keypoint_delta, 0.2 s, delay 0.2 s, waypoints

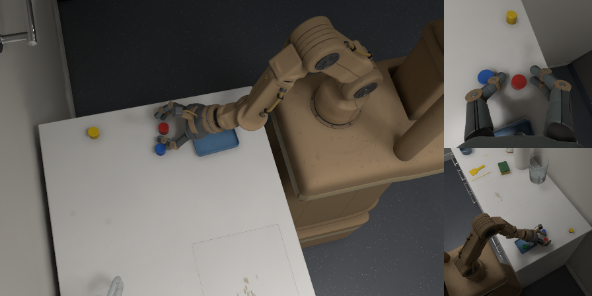R -48 1067 488, -80 60 10, -3 -20 98, 36, tips 0 -26 122, 10 25 123, -10 25 123. Camera 1090, 7 92 38, 100 -8 0

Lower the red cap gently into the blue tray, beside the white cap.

R500504500500497513500503487t500508500i500491500m500492500
